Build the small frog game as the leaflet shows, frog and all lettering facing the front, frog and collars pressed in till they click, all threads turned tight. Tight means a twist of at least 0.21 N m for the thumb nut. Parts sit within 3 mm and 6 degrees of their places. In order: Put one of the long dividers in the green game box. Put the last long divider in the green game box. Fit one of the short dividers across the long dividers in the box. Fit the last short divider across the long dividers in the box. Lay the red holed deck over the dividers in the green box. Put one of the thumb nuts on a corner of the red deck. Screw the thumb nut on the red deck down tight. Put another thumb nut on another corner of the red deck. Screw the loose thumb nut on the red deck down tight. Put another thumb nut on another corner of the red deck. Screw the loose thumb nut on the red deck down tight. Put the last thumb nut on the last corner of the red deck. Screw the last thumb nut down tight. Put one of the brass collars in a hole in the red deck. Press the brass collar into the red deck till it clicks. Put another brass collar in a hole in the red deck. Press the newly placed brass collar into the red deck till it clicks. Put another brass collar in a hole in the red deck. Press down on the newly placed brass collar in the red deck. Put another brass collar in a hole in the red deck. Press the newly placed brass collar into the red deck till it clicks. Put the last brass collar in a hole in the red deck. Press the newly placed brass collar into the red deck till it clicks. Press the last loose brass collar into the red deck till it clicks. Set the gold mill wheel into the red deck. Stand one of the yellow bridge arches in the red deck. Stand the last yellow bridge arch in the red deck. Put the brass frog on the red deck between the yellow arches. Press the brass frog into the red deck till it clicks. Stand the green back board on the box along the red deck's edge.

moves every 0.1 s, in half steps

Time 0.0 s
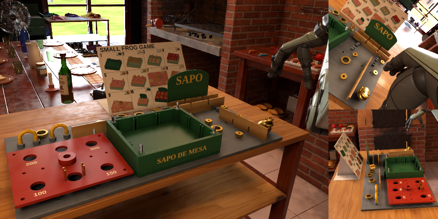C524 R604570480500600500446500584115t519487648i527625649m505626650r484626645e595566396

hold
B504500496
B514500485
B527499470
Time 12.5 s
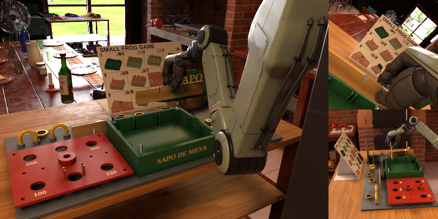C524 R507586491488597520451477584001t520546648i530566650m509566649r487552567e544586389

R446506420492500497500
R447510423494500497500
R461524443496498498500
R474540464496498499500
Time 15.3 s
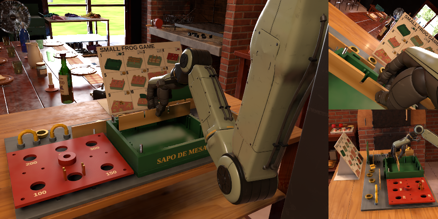C524 R496601476490598516448481583001t520546648i531566650m508566649r487552567e544590372

R500504500
hold
hold
hold
R500502500496500501500
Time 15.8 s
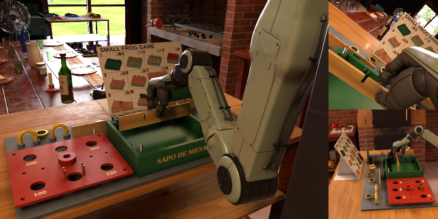C524 R496602476490598516448481583001t520546648i531566650m508566649r487552567e544590371

R500504502494500501500
R499504504
R498504504
R500502498
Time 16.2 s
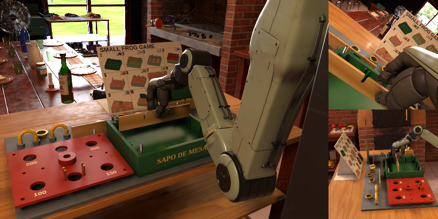C524 R496603477489599513448483584001t520546648i531566650m508566649r487552567e544590373

R503500492
R502500496
R498500504
R500500502
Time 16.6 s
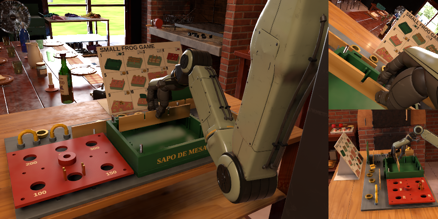C524 R496603476489599513448483584001t520546648i531566650m508566649r487552567e544590373

R502502496
R500502498
R498500504
R500502500
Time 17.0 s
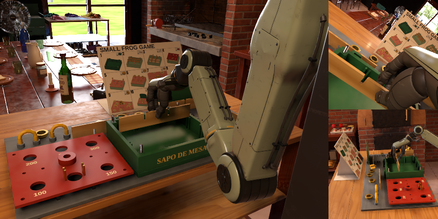C524 R496603476489599513448483584001t520546648i531566649m508566649r487552567e544590373

R503502494
R502502496m499493497
R500502502
R498502504
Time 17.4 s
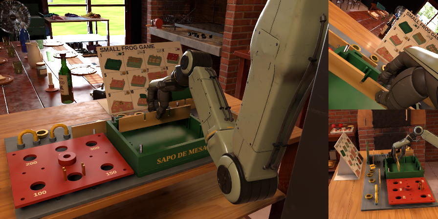C524 R497603476489599513448483584001t519546648i531566650m507566649r487552567e544590372

hold
hold
hold
R500514500500500498500
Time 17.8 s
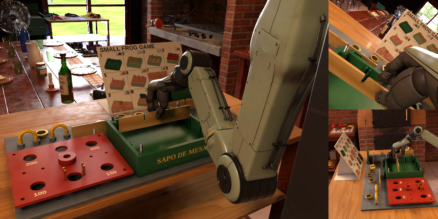C524 R496604476489599513448483584001t519546648i531566650m507566649r487552567e544590372

R500528500498502498500
R500534500
R500532500500500498500
R500532500
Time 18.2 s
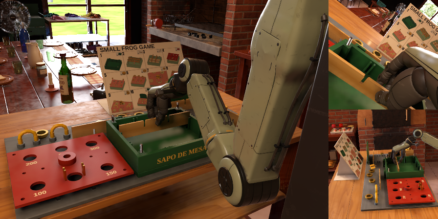C524 R496610476491599512448485584001t519546648i531566649m507566649r487552567e545591370

R500530498
R500522498
R500512500
hold
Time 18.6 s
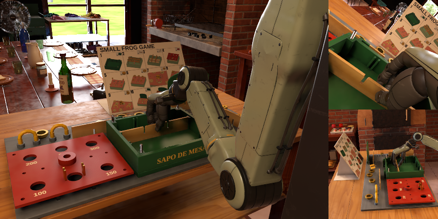C524 R496615476491599512448485584001t519546648i531566649m507566649r487552567e545591368

hold
Rt501514495i499494498m500495498
R500498500t500505498i500498499m500498499
Rt500499500i500501500m500501500
R500496502
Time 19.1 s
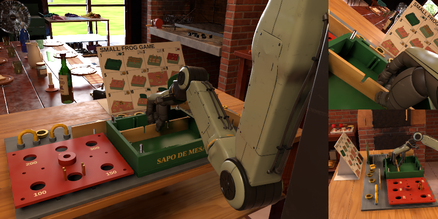C524 R496615476491599512448485584004t519544648i531567650m507567649r487552567e545591368

Ri500501500m500501500
R500498500t500499500i500501500m500501500
Rt500497500i500503500m500503500
Rt500494500i500506500m500505500r500498504
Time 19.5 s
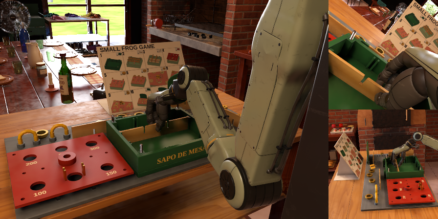C524 R496615476491599512448485584008t519542648i531570650m507569649r487552567e545591368

Rm501505500r500497507
Rr500497508
R500498500t500500501i499500500r500499507
R500482500r500500505
